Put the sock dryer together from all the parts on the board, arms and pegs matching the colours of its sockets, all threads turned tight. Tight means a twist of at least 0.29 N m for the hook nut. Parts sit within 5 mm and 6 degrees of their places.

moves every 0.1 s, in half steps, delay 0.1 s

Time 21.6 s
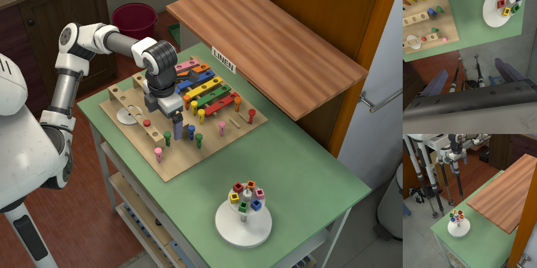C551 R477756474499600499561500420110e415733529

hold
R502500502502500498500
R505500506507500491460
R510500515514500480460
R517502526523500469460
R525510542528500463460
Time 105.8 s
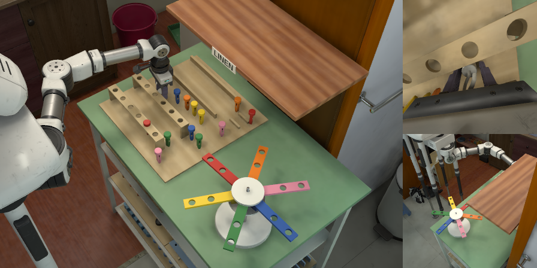C551 R464851589499600498454501589043e388782544

R500500498500500500460
R500500500500500500460
R500500500500500500460
R500500500500500500462
R500500500
hold
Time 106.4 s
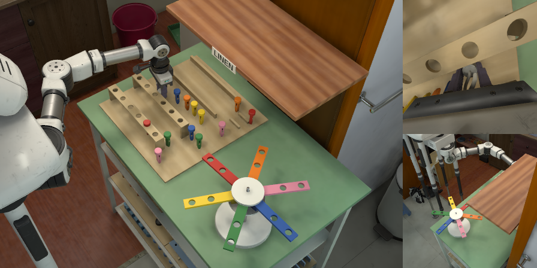C551 R464851589499600498454501589030e387782544

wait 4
R502484500502500498500
R506466499504500496500
R512434497505500491500
R517412490507498489500
R529398473511492487500e477458494
R539400449510484483500e477462494
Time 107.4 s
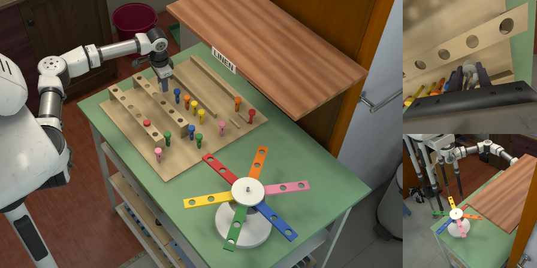C551 R467836588505600503453500588030e383775543

R552416424510476481500e479470494
R558436405508468481500
R563458392504464481500
R562470386500462482500
R559476383498462482500
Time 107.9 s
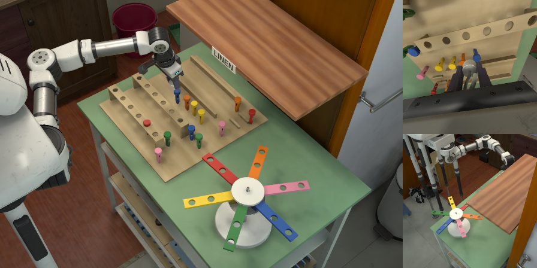C551 R481819567518597514433502574030e381768542

R557478381494460487500
R555478379491460491500
R553478377488462497500
R549476378486462502500
R545476378483460506500
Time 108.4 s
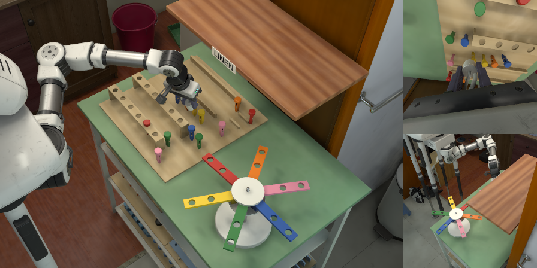C551 R495812537521597516412511547030e396761542

R545476376481460508500
R545478376481460510500e603478483
R547476378483462512500
R547476380485460512500
R551474380487460509500
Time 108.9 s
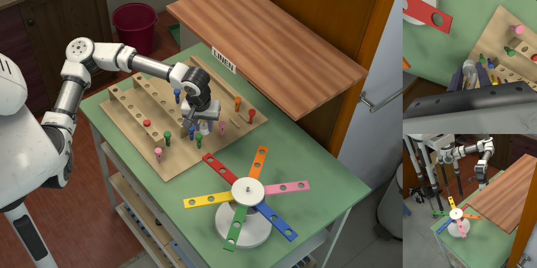C551 R506806505508599507401507513030e422753537

R555476381489460507500
R562476384491460505500
R564476386494458505500
R568476386496458502500e597482427
R568478390496460502500e590488424
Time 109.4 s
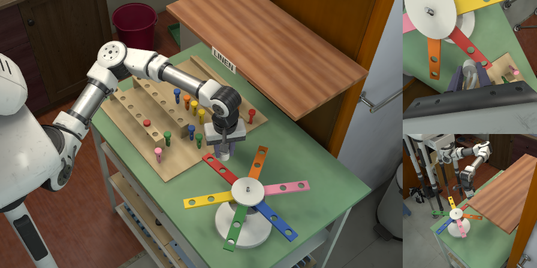C551 R522800476500600501403500476030e448747521

R561486401496464500500e578494427
R551496418498468500500
R534508446500478500500
R519514472500490500500
R507512491
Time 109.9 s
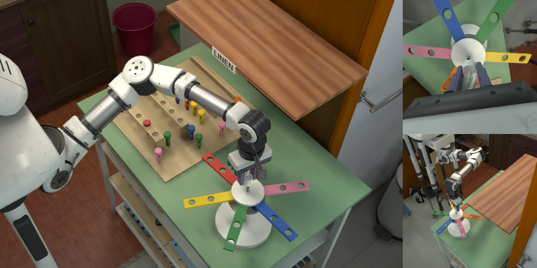C551 R534799455498600500413498451030e462746507

hold
hold
R500500500
R500502500500498500500
R500504500
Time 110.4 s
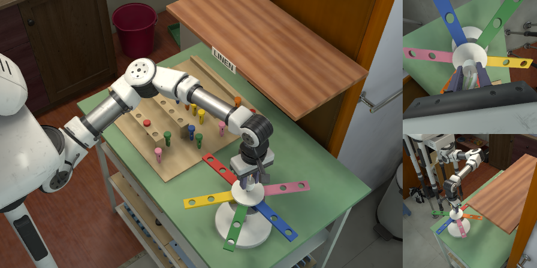C551 R535800454498600500413498451030e462747507

R498508500
R498510500
R500508500
R500508500
R500508500
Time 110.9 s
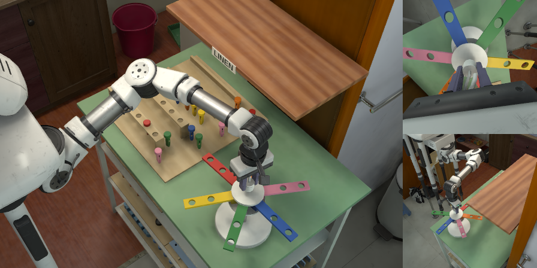C551 R535802454498600500413498450030e462748507

R500512500
R500514500500500502500
R500514500
R500510500
hold
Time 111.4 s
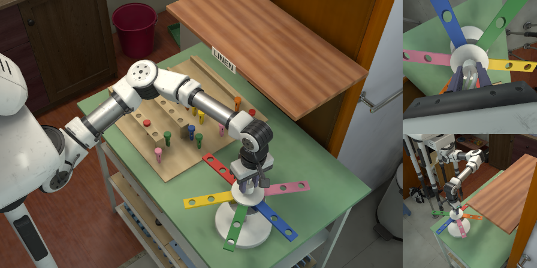C551 R535805454498600500413498451030e463749508

hold
R500504502500522500500
R500504502500550500500
R500504502500582500500
R500504502500604500500
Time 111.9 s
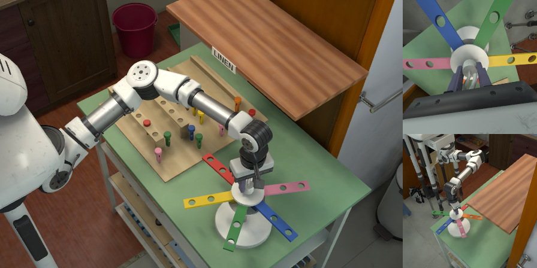C551 R535805454498600500402498479030e463750508

R502504500500616500500
R502504500500618500500
R502504500500620500500
R500504500500620500500
R500504500500620500500
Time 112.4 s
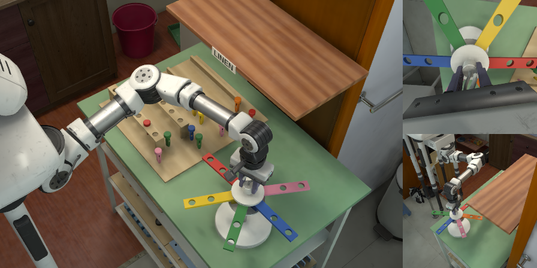C551 R535805454498600500431499573030e465756509

R500504500500618500500
R500504500500618500500
R500504500500620500500
R500502500500620500500
R500502500500620500500e504526504
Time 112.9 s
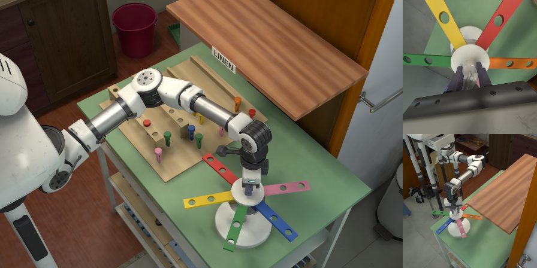C551 R535805454499600500527500596030e465760510

R500502500500620500500
R500502500500618500500
R500502500500618500500
R500502500500618500500e498492500
R500502500500618500500
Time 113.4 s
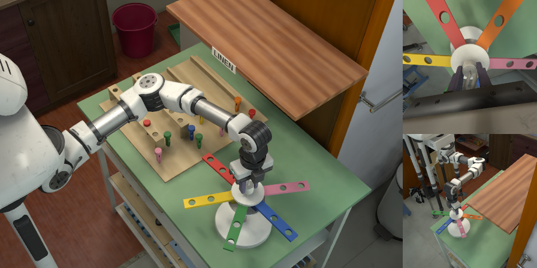C551 R535805454499600500597501525030e466763510

R500502500500618500500
R500502500500618500500
R500502500500618500500
R500502500500618500500e496486500
R500502500500618500500
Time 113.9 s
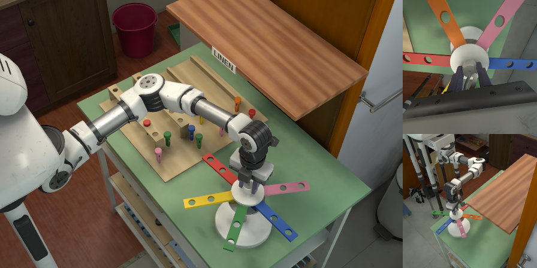C551 R535805454498600499571501430030e466763510

R500502502500618500500
R500502502500618500500
R500502502500618500500
R500502500500614500500
R500502500500594500500
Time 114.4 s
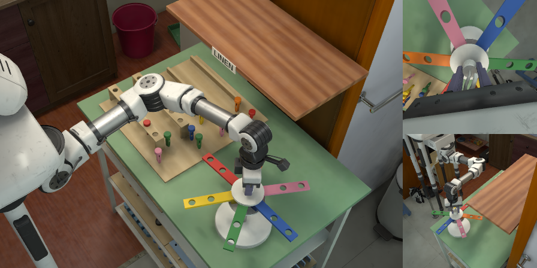C551 R535806454498600500477499403030e467765510

R500502500500570500500
R500502502500540500500
hold
hold
hold
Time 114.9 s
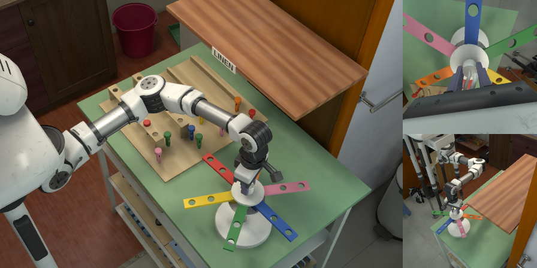C551 R535806454498600500447499415030e467765510

R500502500500498500516
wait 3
R500500500500500500500
hold
R500498500500488500500
R500500500500466500500
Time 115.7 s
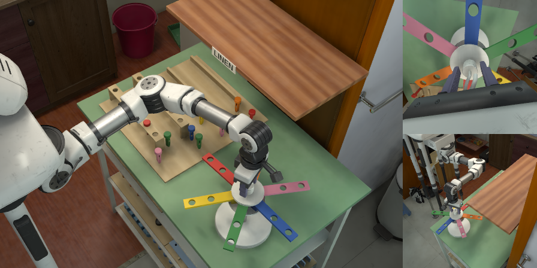C551 R535806454498600500447499415046e467765510

R500500502500438500500
R500500500500412500500
R500500500500396500500
R500500500500390500500
R500500500500388500500
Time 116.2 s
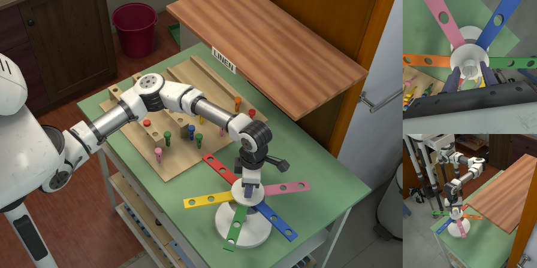C551 R535806454498600500512500401046e466763510

R500500500500388500500
R500500500500388500500
R500500500500388502500
R500500500500388502500
R502500500500388500500
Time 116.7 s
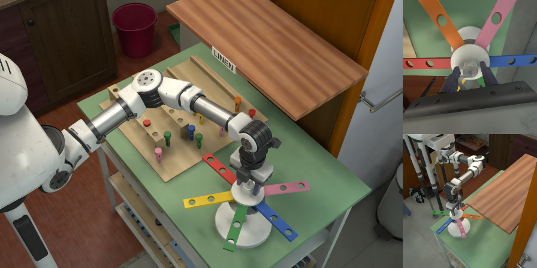C551 R535806454497600500589502455046e465759510

R500500500500388500500
R500500500500388500500
R500500500500388500500
R500500500502388500500
R500500500502388500500
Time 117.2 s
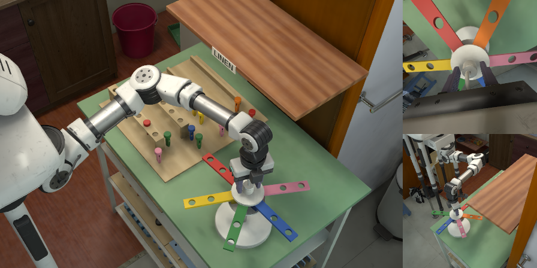C551 R535806454498600499587502549046e464754509

R500500498500388500500
R500500500500388500500
R500500500500388500500
R500500500500388500500e498498500
R500500500500388500500e500506502
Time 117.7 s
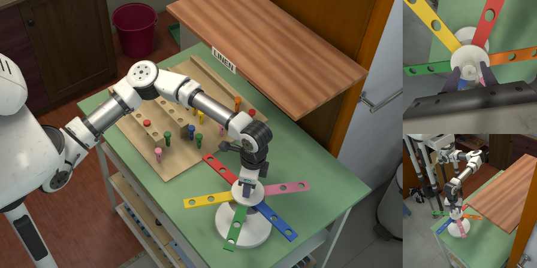C551 R535806454498600500507500600046e463749508

R500500502500388500500
R500500500500388500500e498492498
R500500500500388500500e502504502
R500500500500388500500
R500500500500388500500e500498500
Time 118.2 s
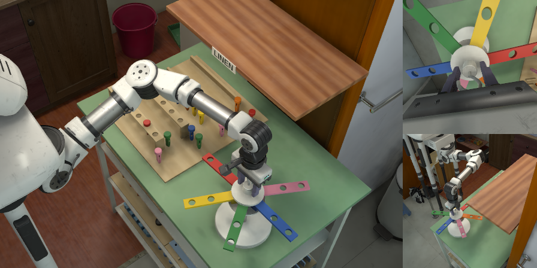C551 R535806454498600499421499561046e463749508

R500500500500388500500e502506500
R500500500500388500500
R500500500500388500500
R500498500500400502500
R500500500500422502500e498488496
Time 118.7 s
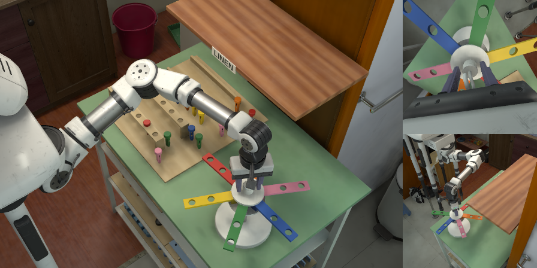C551 R535806454499600500405498468046e462747507

R500500500500450500494
R500502500500476500500
hold
R500500500
R500500500500500500494
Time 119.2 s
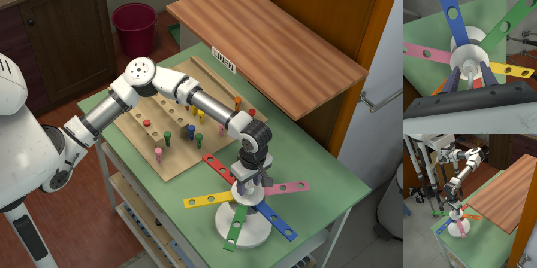C551 R535806454498600499419498441040e462746507

hold
R500500500500500500494
hold
R500500500500500500494
hold
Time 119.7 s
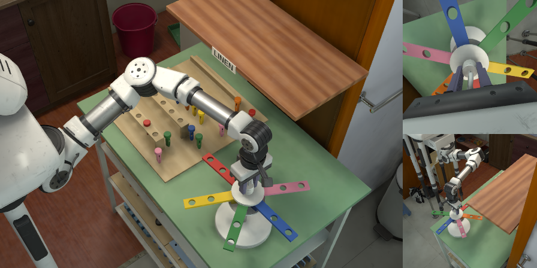C551 R535806454498600499419498441030e462746507

hold
hold
R500500500500522500500
R500500500500548500500
R500500500500578500500
R500500500500598500500
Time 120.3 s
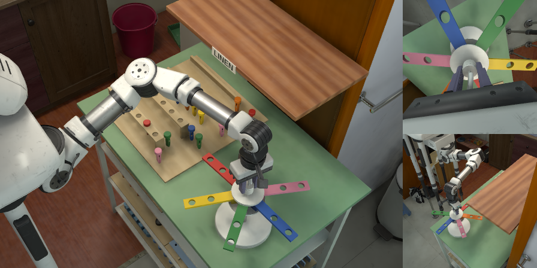C551 R535806454498600500405498467030e462748508

R500500500500610500500
R500500500500612498500
R500500500500612498500
R500500500500612500500
R500500500500612498500
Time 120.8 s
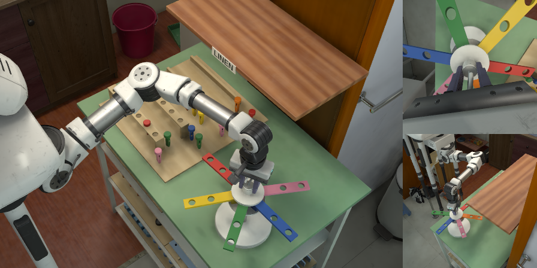C551 R535806454498600500420498560030e464753509

R500500500500612498500
R500500500500612500500
R500500500500612500500
R500500500498612500500
R500500500498612500500
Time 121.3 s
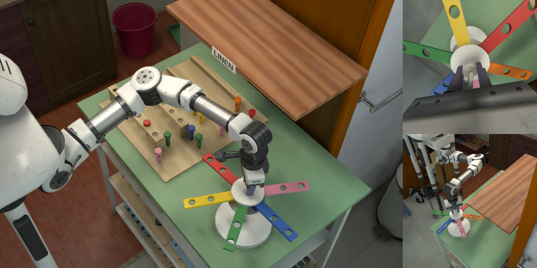C551 R535806454498600500505500600030e465758509

R500500500500612500500
R500500500500612500500
R500500500498612500500e502522504
R500500502498612500500
R500500502500612500500
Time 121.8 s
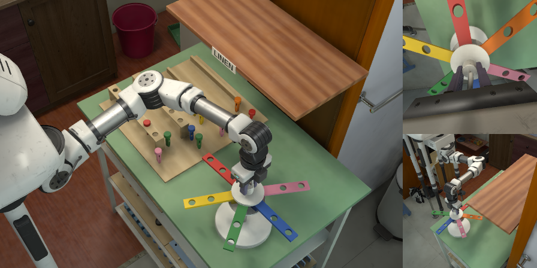C551 R535806454499600500586501551030e466762510

R500500502500612500500
R500500502500612500500e498494500
R500500502500612500500
R500500502500612500500
R500500502500612500500
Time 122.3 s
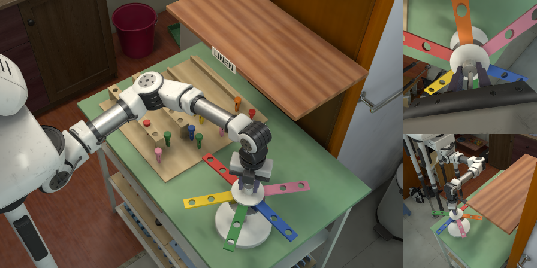C551 R535806454499600500590501457030e466763510

R500500502500612500500
R500500502500612500500e500498500
R500500502500612500500e494478501
R500500502500612500500
R500500502500610500500
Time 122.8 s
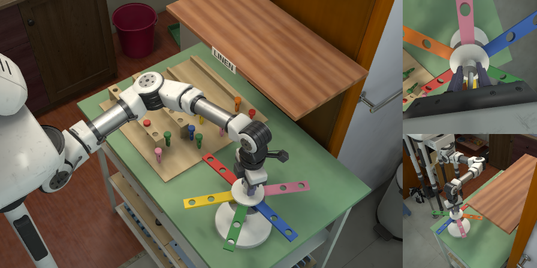C551 R535806454498600499514500401030e466762510

R500500502500608500500
R502500502500590500500
R502500500500566500500
R502500500500536500500
R500500500500514500500
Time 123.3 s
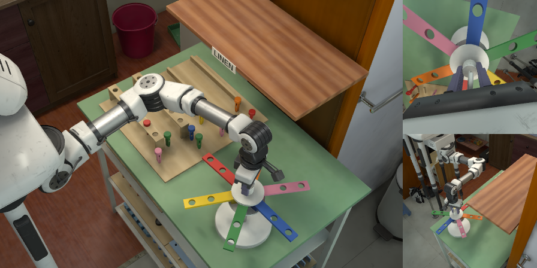C551 R535806454498600500449499414030e466764510

hold
hold
R500500500500500500516
hold
hold
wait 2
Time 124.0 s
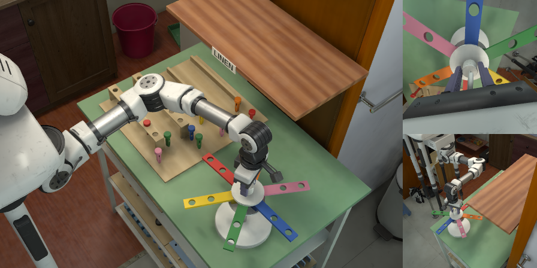C551 R535806454498600500448499415046e466764510

hold
R500500500500488500500
R500500500500468500500
R500500500500440500500
R500500500500412500500
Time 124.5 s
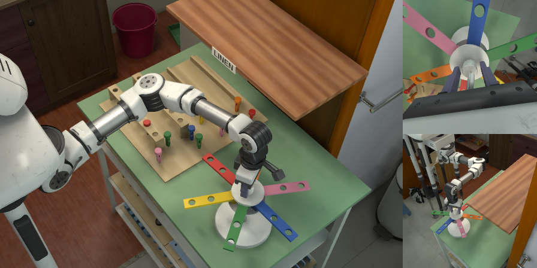C551 R535806454498600500467499406046e466764510

R500500500500394500500
R500500500500390500500
R500500500500388500500
R500500500500388500500
R500498500500388500500
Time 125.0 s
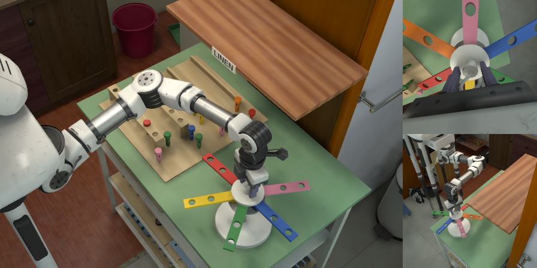C551 R535806454498600500558501419046e465760510

R500500500500388500500
R500500502500388500500
R500500500500388500500
R500500500500388500500
R500500500500388500500
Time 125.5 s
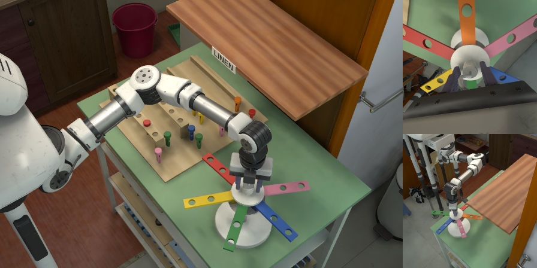C551 R535806454498600500600502503046e464755509

R500500500500388500500
R500500500500388500500
R500500500498388500500
R500500500500388500500
R500500500500388500500e498492498
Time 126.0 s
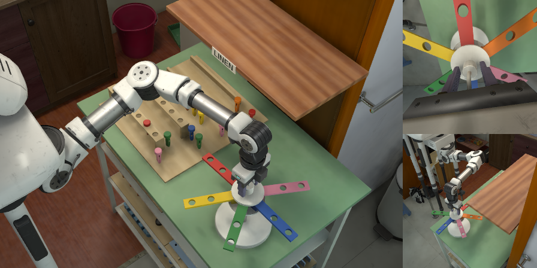C551 R535806454498600500553501585046e463749508

R500500500500390500500e500504502
R500500500500390500500
R500500500500388500500e500498500
R500498500500388500500e502506502
R500500500500388500500
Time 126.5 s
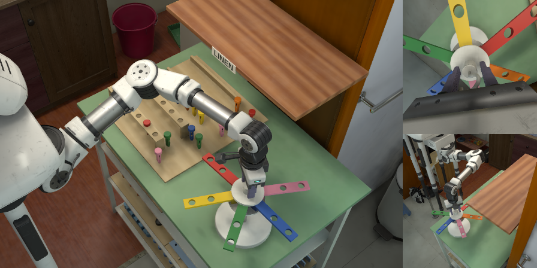C551 R535806454498600500459500591046e463750508

R502500502500388500500e500498498
R500500500500388500500e502506500
R500500500500388500500
R500500500500388500500e500498500
R500500500500388500500e502506502
